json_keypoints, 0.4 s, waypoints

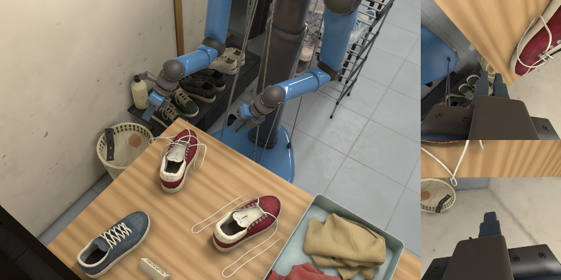R 540 -248 967, 48 -27 -83, 86 33 39, 0. L 358 41 908, 28 -45 -85, 59 -62 52, 13. Base. Camera 1162 424 2039, -50 -31 -81, -55 84 2
{"right": {"points": [481.8, -215.8, 1067.1, 531.2, -251.3, 963.2, 548.4, -244.8, 971.0]}, "left": {"points": [324.4, 95.0, 1009.5, 367.8, 30.8, 916.4, 348.7, 51.0, 899.3]}, "base": [0.0, 0.0, 0.000]}

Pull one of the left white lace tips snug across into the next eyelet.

{"right": {"points": [492.5, -216.4, 1068.7, 526.6, -243.7, 955.9, 554.9, -243.4, 968.7]}, "left": {"points": [324.4, 94.9, 1009.5, 367.8, 30.8, 916.4, 348.7, 50.9, 899.3]}, "base": [0.0, 0.1, 0.000]}
